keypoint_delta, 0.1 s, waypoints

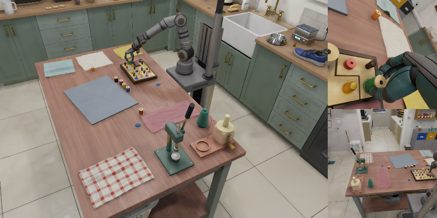R -233 1021 1773, 4 100 3, -97 3 23, 21, tips 13 22 104, 20 55 105, 5 56 105. Base. Camera 1084, 2 65 76, 100 -4 0

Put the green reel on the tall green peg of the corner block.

R500499500505499499496500501t500498500i500501500m500502500 B500501500
